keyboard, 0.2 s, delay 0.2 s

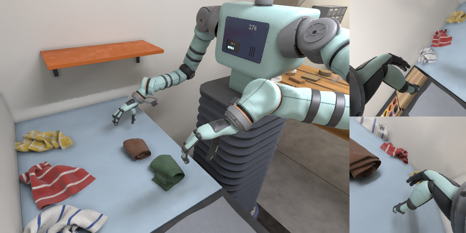R -213 548 803, -21 97 -14, -80 -25 -55, 70, tips 12 -2 104, 18 80 106, 3 81 105. L 68 349 375, -24 97 -8, 91 25 32, 52, tips 12 -7 105, 18 -71 106, 4 -72 105. Base. Camera 1414, 2 53 85, 100 -3 0

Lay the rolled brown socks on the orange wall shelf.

R> d12 r3 s13 k1 j1
